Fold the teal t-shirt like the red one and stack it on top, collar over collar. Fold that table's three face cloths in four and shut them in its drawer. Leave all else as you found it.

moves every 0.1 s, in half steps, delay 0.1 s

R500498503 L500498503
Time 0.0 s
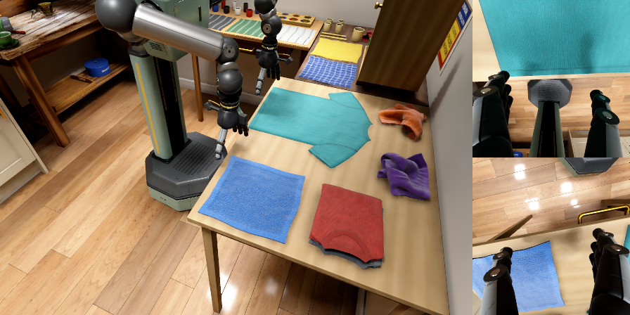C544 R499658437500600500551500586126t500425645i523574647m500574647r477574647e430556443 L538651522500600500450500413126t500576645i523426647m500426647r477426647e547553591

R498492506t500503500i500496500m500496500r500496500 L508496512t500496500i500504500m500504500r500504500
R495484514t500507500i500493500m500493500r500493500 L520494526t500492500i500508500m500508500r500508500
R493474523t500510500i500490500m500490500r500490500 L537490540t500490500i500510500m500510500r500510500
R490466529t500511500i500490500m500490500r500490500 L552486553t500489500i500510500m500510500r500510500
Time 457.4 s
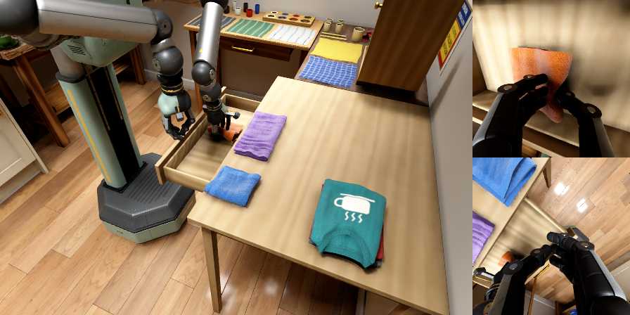C544 R460638426500600500407500463000t500492644i523503646m500506648r477502646e399539394 L490686490512595528462531413008t500514646i523485646m500489647r477486646e485572527

L494502492
L495502493502500499500
L495504493
L494504492
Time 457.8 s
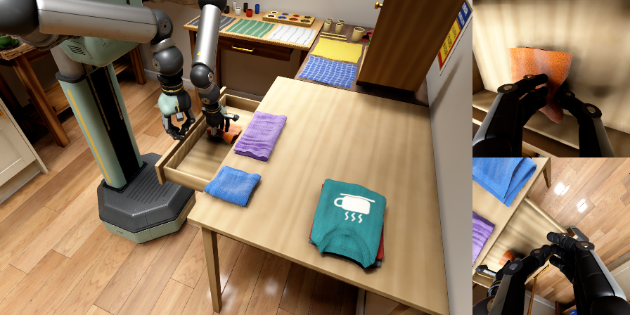C544 R460638426500600500407500463000t500492644i523503646m500506648r477502646e399539394 L489687488513595529462532413008t500514646i523485646m500489647r477486646e484573524

L494502492
L495502493502500499500
L493502494
L492504492
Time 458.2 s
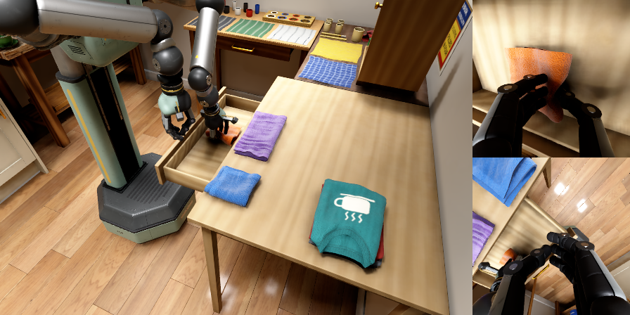C544 R460638426500600500407500463000t500492644i523503646m500506648r477502646e399539394 L488688486513595530462532413008t500514646i523485646m500489647r477486646e482574522

L494504492
L495502493
L495502493502500499500
L495502493
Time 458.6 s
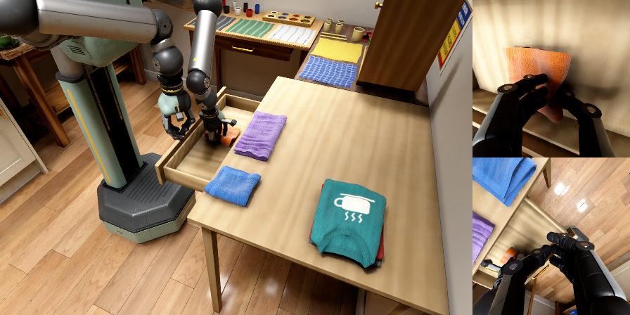C544 R460638426500600500407500463000t500492644i523503646m500506648r477502646e399539394 L487689483513594530463533413008t500514646i523485646m500489647r477486646e480576520

L494502492
L495502493
L495502493502500499500
L494502492
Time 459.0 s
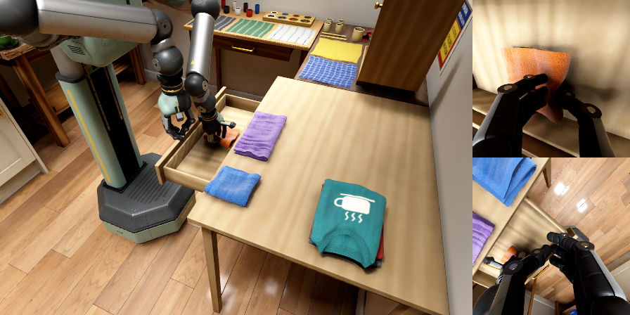C544 R460638425500600500407500463000t500492644i523503646m500506648r477502646e399539394 L486690481513594531463534414008t500514646i523485646m500489647r477486646e478577517

L494502492
L494502492501500497500
L494502492
L494500492
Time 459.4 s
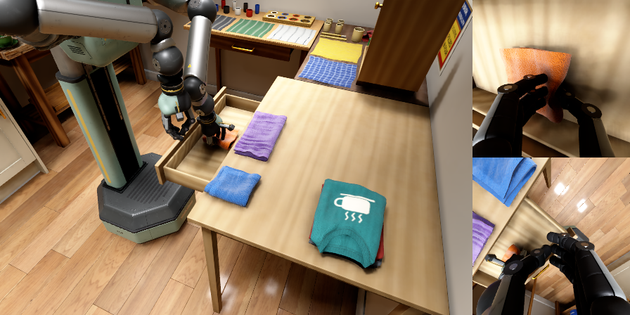C544 R460638426500600500407500463000t500492644i523503646m500506648r477502646e399539394 L485691479514594532463535414008t500514646i523485646m500489647r477486646e475578514

L495500493502500499500
L494502492
L494502492
L495500493
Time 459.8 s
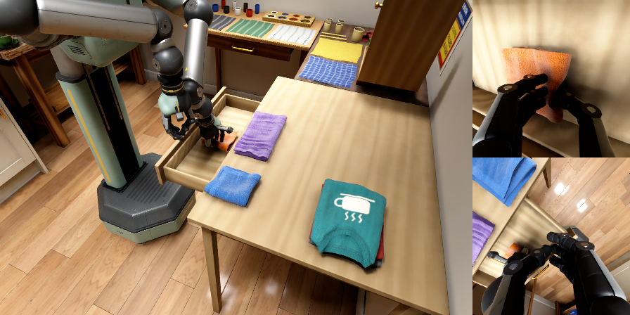C544 R460638426500600500407500463000t500492644i523503646m500506648r477502646e399539394 L484691477514593533463536414008t500514646i523485646m500489647r477486646e472580512

L495500493502500499500
L495500493
L494500496
hold
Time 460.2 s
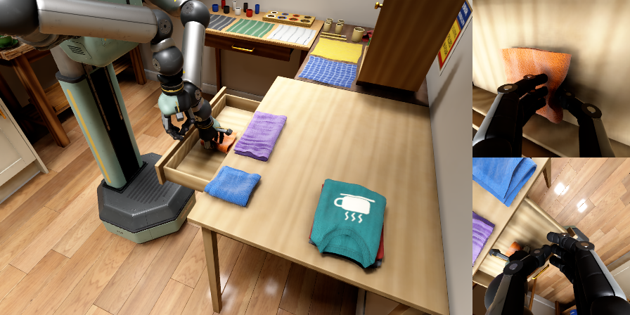C544 R460638425500600500407500463000t500492644i523503646m500506648r477502646e399539394 L483692475515593534463537415008t500514646i523485646m500489647r477486646e469581509

hold
hold
L499498498496500502500t500500499i500503500m500499499r500502500
L497498497493500503500t500503498i500499500m500495499r500499500
L497498497491500504500t500508498i500495500m500491498r500495500
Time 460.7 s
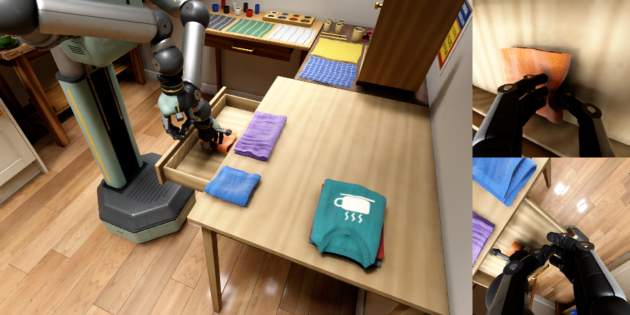C544 R460638426500600500407500463000t500492644i523503646m500506648r477502646e399539394 L483692474514593533463536414009t500514646i523485646m500488647r477486646e470581509

L498498494491500504500t500512498i500491500m500488498r500491500
L495498493491500504500t500515498i500489500m500487499r500489500
L496498495493500503500t500509500i500492500m500493500
L496498495493500503500t500504501m500497501
